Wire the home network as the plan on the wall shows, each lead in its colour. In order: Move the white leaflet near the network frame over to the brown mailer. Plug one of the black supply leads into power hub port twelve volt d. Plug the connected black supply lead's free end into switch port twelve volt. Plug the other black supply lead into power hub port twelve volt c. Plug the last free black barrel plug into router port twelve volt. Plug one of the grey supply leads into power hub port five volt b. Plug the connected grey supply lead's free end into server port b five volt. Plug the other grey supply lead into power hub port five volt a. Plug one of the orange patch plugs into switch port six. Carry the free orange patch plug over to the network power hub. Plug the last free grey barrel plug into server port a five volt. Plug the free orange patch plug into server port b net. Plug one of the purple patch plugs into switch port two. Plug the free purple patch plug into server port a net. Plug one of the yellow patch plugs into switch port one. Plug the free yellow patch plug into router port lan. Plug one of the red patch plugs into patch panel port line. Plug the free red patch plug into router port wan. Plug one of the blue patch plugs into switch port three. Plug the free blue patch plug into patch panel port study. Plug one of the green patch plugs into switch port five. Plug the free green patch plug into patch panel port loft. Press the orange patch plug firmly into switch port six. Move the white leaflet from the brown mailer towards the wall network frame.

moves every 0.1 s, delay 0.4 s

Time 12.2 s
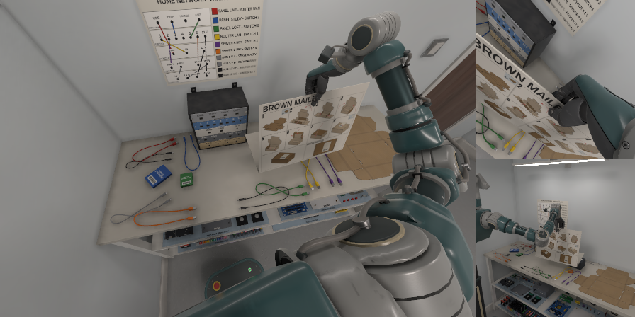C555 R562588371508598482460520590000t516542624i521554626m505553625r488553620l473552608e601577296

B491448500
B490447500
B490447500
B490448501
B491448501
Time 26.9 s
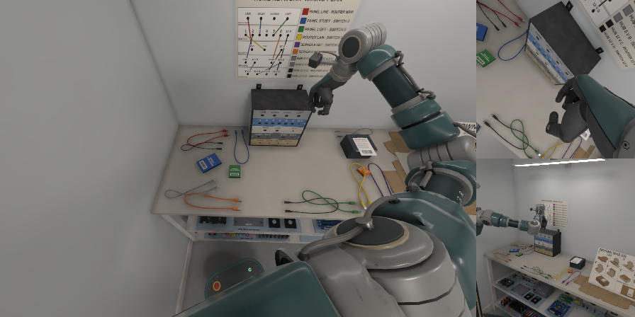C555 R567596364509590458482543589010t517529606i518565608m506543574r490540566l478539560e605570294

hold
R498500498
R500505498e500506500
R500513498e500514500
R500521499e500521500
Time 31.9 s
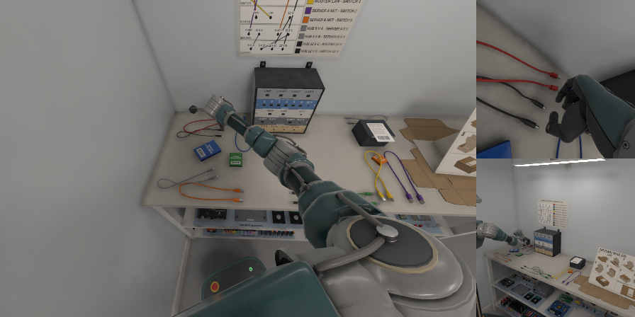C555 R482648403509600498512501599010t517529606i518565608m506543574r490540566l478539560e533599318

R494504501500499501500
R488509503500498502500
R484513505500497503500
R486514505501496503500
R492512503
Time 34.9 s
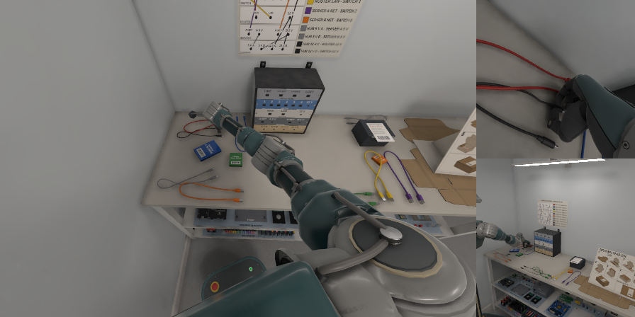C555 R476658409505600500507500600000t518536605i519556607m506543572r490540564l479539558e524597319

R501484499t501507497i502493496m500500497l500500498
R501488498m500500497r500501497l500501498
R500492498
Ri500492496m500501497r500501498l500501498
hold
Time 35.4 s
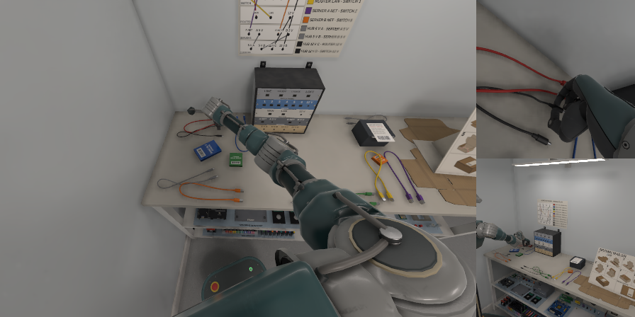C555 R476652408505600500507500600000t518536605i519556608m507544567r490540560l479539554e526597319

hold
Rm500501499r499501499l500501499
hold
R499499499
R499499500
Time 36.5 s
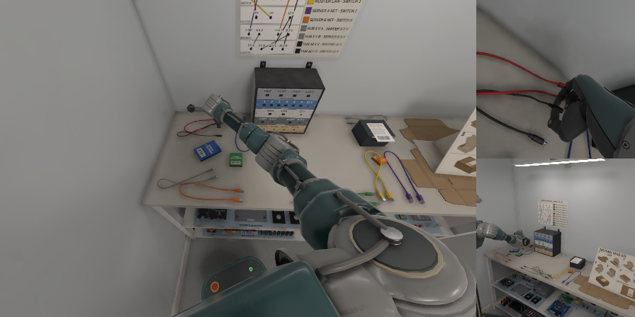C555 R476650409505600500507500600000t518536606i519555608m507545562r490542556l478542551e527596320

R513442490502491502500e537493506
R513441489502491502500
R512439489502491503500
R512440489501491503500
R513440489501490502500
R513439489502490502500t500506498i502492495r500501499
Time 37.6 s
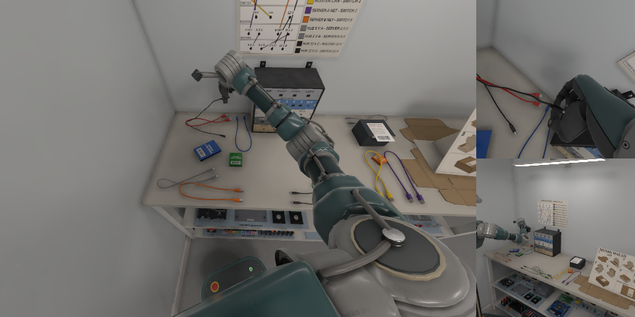C555 R485606402498600506483494598000t518536606i519555608m507545562r490542556l478542551e550589323

R511440488500490505500
R511441488500490504500
R511441488501491504500
R511442487501490505500
R513447485500489505500
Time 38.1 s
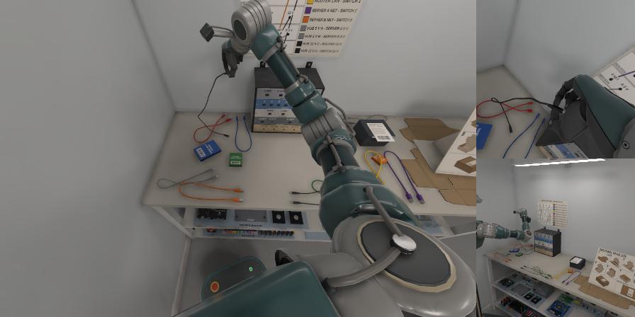C555 R491575396490599507468490594000t517536606i520555608m507545562r490543556l478542551e557577326

R515470482501486502500
R516497479502484499500
R515523478502483497500
R513536479501485496500
R512542480501486495500
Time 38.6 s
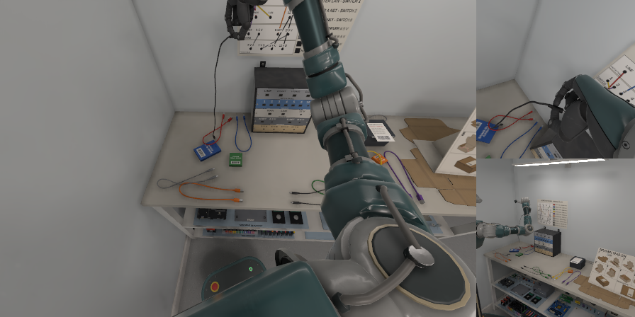C555 R497546390481598506452486587000t517536606i520555608m507545562r490543555l478542551e557564330

R511542481501487495500
R512542481501487496500
R512543481501487496500
R514543482502487496500
R515542482502487496500
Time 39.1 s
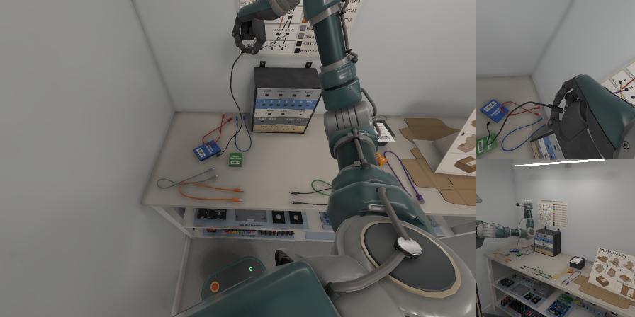C555 R505556380484599504430486570000t517536606i520555608m507545562r490543555l478542551e568573324

R517541483501486496500
R518541484500486496500
R519541485501486496500
R519541484501487496500
R520541484501487496500
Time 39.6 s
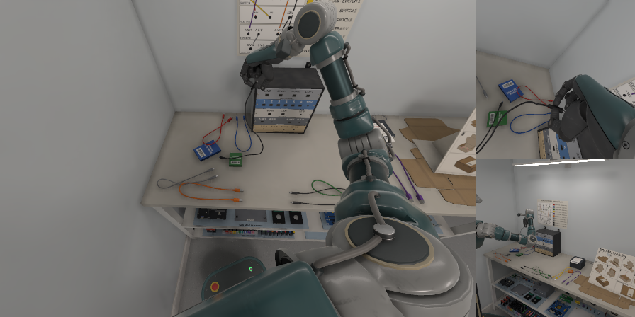C555 R512578372490599504415490552000t517536606i520555608m507545562r490543555l478542551e580585313

R520541484501487497500
R520541485501487497500
R520541485501487496500
R520541488501485496500
R519540493501484496500t502507497i501492494
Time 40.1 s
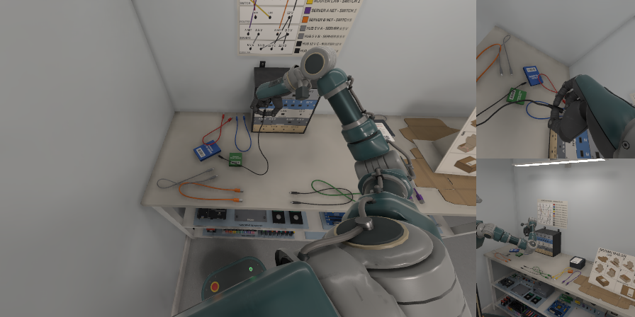C555 R522600364496600504405495530000t517536606i520555608m507545562r490543555l478542551e590591300

R520540501501487497500
R520540508501492499500
R520538516502494501500
R519535522502494501500
R515531523502494500500
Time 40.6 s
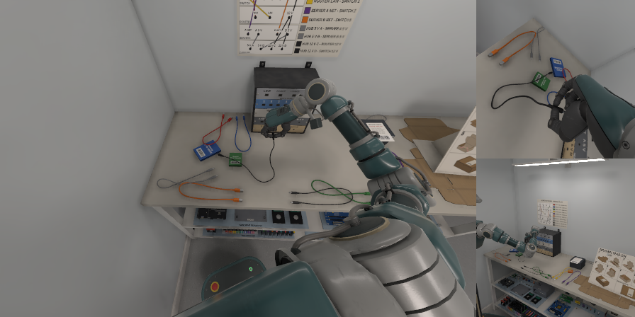C555 R533621358501600505400500505000t518536606i520555608m507545562r490543555l478542551e596594291

R511527521502495500500
R507522516
R504519513
R501518510500499499500
R500517510
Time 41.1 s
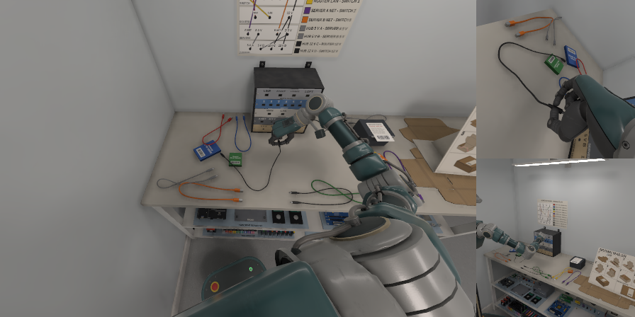C555 R543640367499600507400500492000t518535607i520555608m507545562r490543555l478542551e591598292

R499516509
R499515508
R498512506
R499509505
R499505502
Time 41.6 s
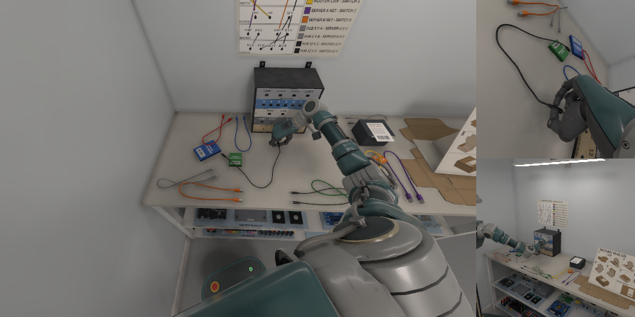C555 R545651375499600508401500489000t518535607i520555608m507545562r490543555l478542551e584600298

hold
hold
Rt500506498i500494497
Rt500502499i500498499
Rt500499500i500501500
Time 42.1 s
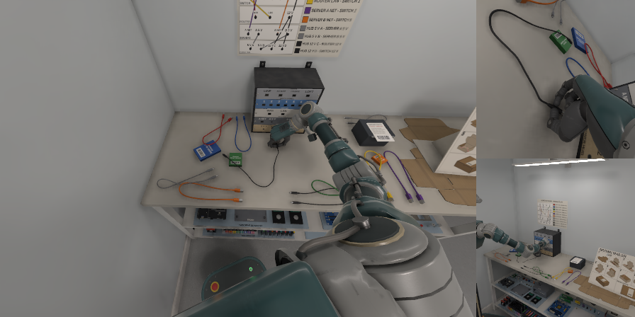C555 R545657378499600508401500489000t519535607i520555607m507545562r490543555l478542551e580601301

hold
Rt500498500i500502500
Rt500497500i500503500
Rt500494500i500507500m500499502r500499501l500499501
Rt500494501i499508500m500499505r500499502
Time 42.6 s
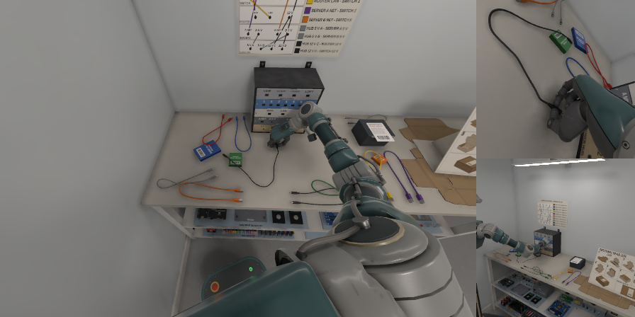C555 R544657378499600508401500489000t518535607i520555608m507545562r490543555l478542551e580602301

Rt499497500i498506500m500500506r500500505l500499504
Rm500500506r500499504
R499497499m500500506r500499507l501499506
R499489499m500499505
R500480499r500499504l501499504
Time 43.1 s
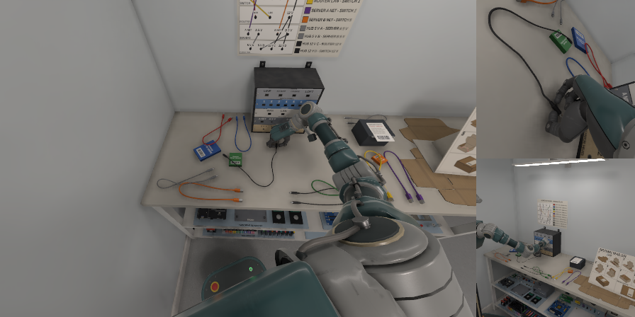C555 R544657378499600508401500489010t518529607i520562608m507544565r490542557l478541551e580602301

R500475499r500500502
R500476498r500500501
R499484499
R499493499
hold
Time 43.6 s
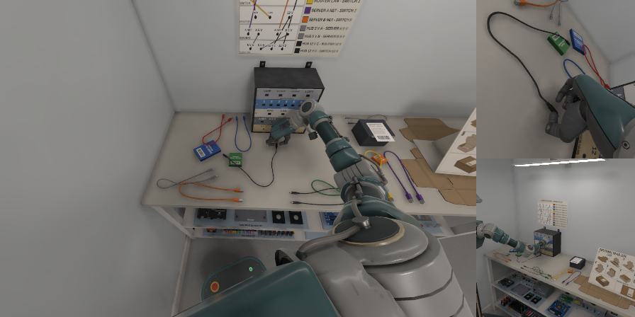C555 R544653378499600508401500489012t518528607i518565608m507544574r490540565l479539559e581601301

hold
R499499498500505501500
R499499498500511501500
R499498498500516502500
R499498497499518502500
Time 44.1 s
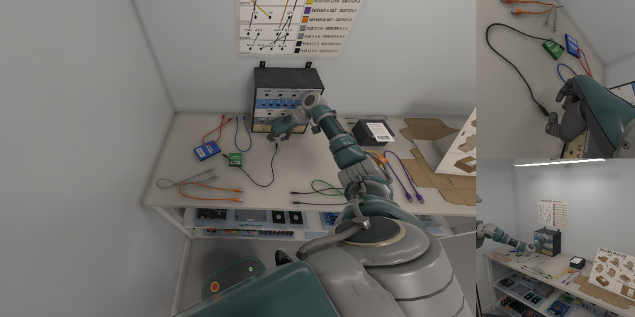C555 R544647378499600508401500489012t517528607i518565608m507544574r490540566l479539559e583599301

R499498497499519502500
R499499498500520502500
R499499498500520502500
R499498497500519502500
R498498498500519502500
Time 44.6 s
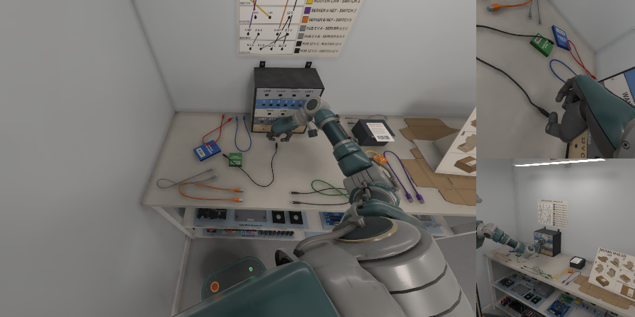C555 R544646378499600507401498512012t517528607i518565608m507544574r490540566l479539559e586601296

R498498498500520502500
R498498497500520502500
R498498497500519502500
R498498497501519502500
R498498497501520502500
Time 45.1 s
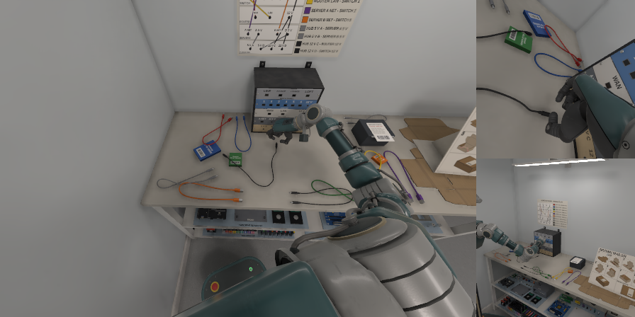C555 R544646378498600507411495545012t517528607i518565608m507544574r490540566l479539559e590603288

R499498496501520502500
R499497496501519502500
R499497497501519502500
R498498497501520502500
R498498497501520502500
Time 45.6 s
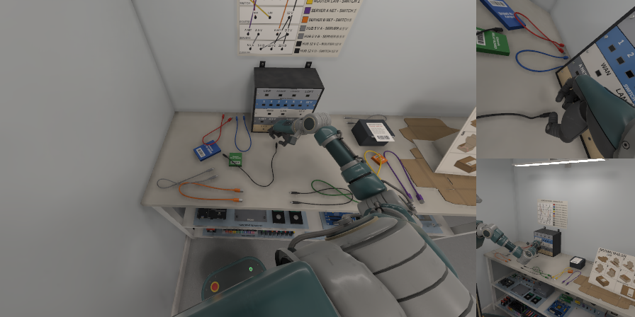C555 R543645377497600509432491573012t517528607i518565608m507544574r490540566l479539559e592605281

R498498496500519502500
R499498497499519503500
R500498498498519504500
R500499498498519504500
R499499497498519504500
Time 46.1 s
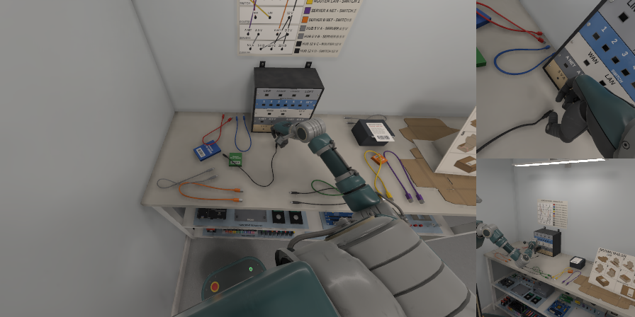C555 R542644376496599511462488592012t517528607i518565608m507544574r490540566l479539559e590611275

R499498497499519504500
R500498497499519504500
R500498497499519505500
R499498496499519505500
R499497496500519505500
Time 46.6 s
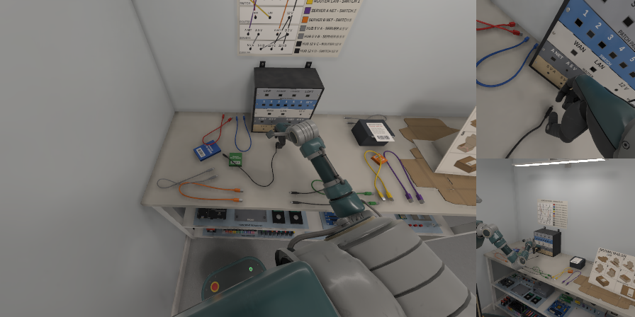C555 R542644375493599510495490599012t517528607i518565608m507544574r490540566l479539559e582619273

R499497496500519504500
R500497496501519504500
R500498496501519504500
R500498496501519505500
R499498496502519504500
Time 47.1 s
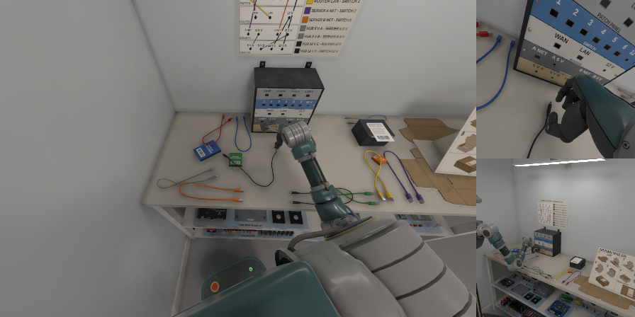C555 R542643374487598512529492595012t517528607i518565608m507544574r490540566l479539559e572625272

R498498495502519504500
R498498495502519504500
R499498496502519504500
R499498496503519504500
R499498496503519503500
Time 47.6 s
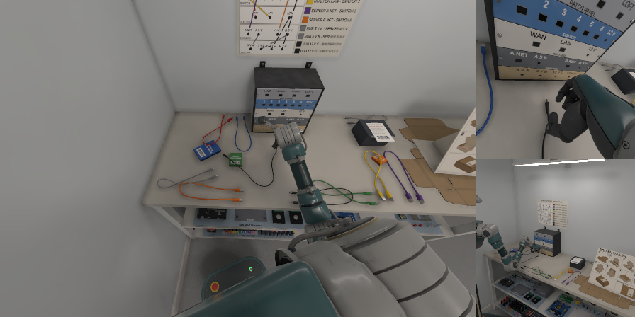C555 R543642373485597519560494580012t517528607i518565608m507544574r490540566l479539559e561630271

R499498495503519503500e484502502
R498499496504518503500e495499504
R499498496504518503500e497499505
R499498496504519502500e494499506
R498499496504519502500e496498508
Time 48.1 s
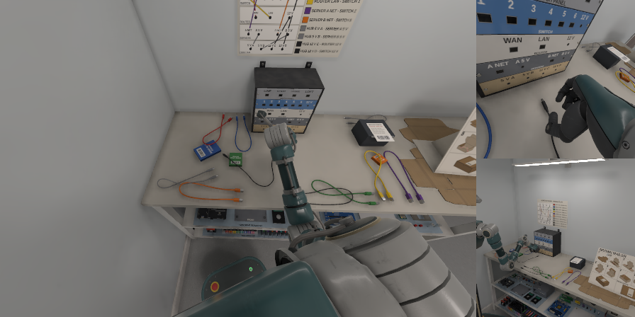C555 R542641372486595529584496555012t517528607i518565608m507544574r490540566l479539559e549632271

R498499496505519502500e494498507
R499499497505519502500e487499506
R498499497505519502500
R498500497504519501500
R498500496505519501500
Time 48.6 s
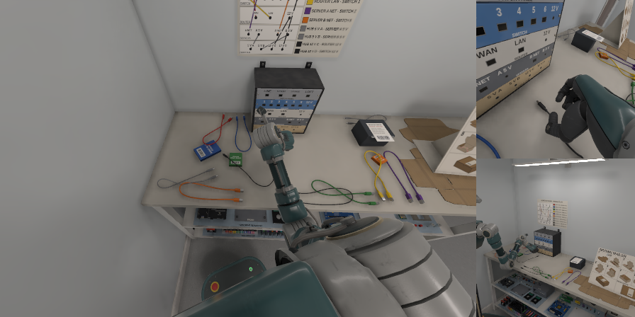C555 R542641370493592539597497524012t517528607i518565608m507544574r490540566l479539559e546632273

R498502496505518500500
R498509496504514500500
R498516495502508500500
R499519496
R500516497500501500500e503502496
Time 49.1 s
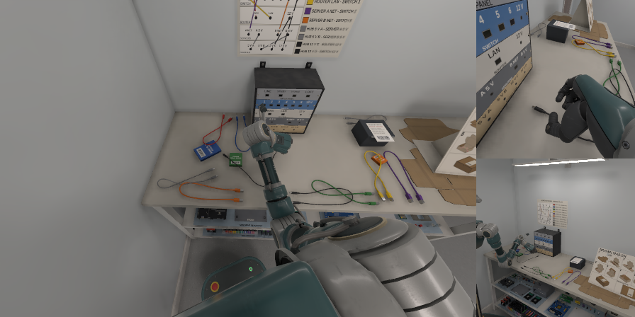C555 R542641370505588548600500490012t517528607i518565608m507544574r490540566l479539559e537632276

R500509499
hold
R499500499
hold
R500500500
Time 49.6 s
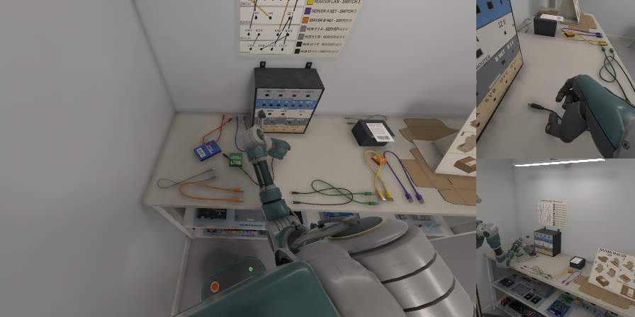C555 R542648369510587549598500480012t517528607i518565608m507544574r490540566l479539559e533632274

R502502506499499500500
R505506514498498500500
R507509521497497501500
R508511523497497501500
R506511518498498501500
R503511509498499500500
R501509503
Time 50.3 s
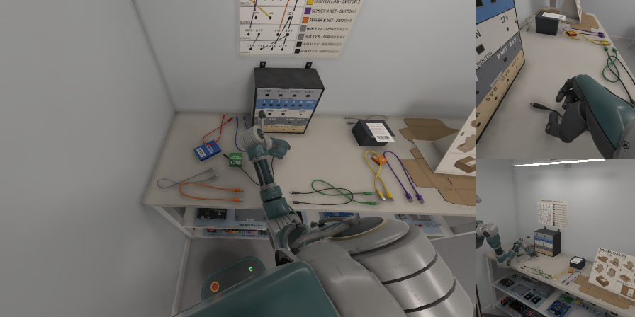C555 R543650372509587548598500481012t517528607i518565608m507544574r490540566l479539559e534632276

R500508500
R500507499
R499506498
Rt500501500
hold
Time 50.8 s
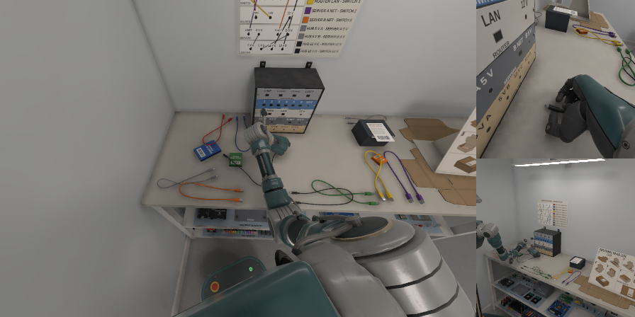C555 R545656379507589544599500484012t517528607i518565608m507544574r490540566l479539559e534630282

R500503499
hold
Rt499500501
hold
R500501499i499500501
